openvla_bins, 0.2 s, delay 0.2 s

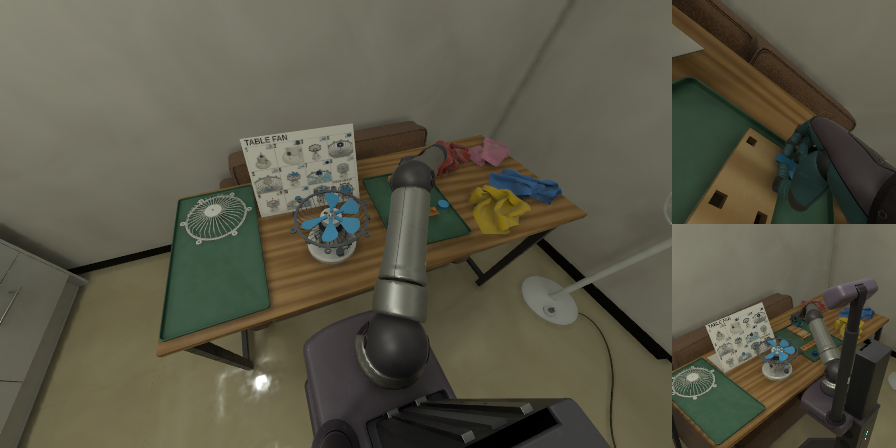R 310 -220 1034, -2 56 83, -26 -81 53, 1, tips 18 34 105, 18 57 107, 6 44 72, -10 40 64, -21 39 57. Base. Camera 706, 0 -61 -79

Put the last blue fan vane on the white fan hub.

128 126 125 128 128 128 0 128 128 128 128 128 128 128 128 127 128 128 127 128 127 127 128 128 128
